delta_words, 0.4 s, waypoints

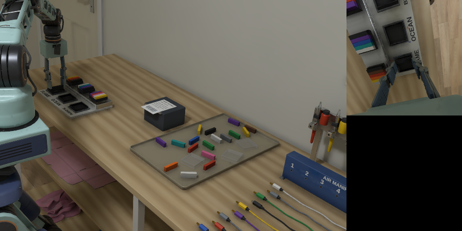R -458 714 1675, 0 100 1, -77 0 -64, 49. Base. Camera 1533, 3 45 89, 100 -6 0

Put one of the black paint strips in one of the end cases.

R right 1 down 10 near 1 close 5
